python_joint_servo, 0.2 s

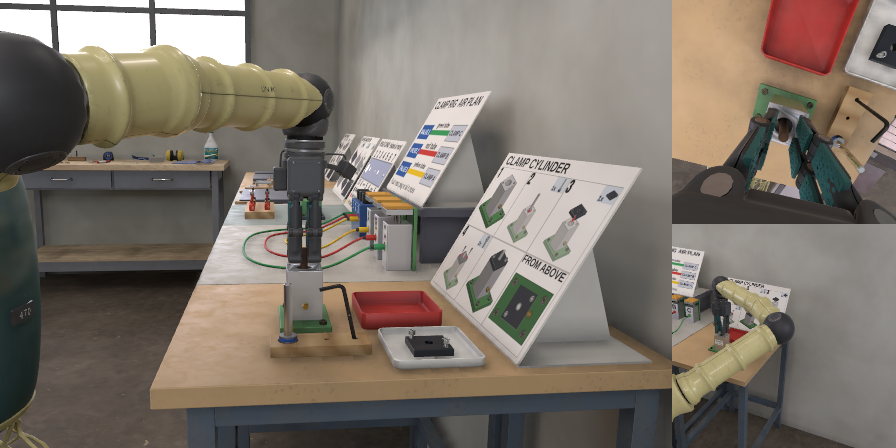R joints 118 28 82 101 -65 -91 -121, 677 8 120, -1 0 -100, 21 -98 0, 26. Torso joints 425. Camera 810 -923 315, -9 98 -16, 100 9 1
arm.servo_j([2.056, 0.492, 1.431, 1.765, -1.130, -1.588, -2.104])
arm.gripper.move(0.026)
torso.move(0.425)

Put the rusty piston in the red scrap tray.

arm.servo_j([2.056, 0.491, 1.429, 1.767, -1.131, -1.585, -2.103])
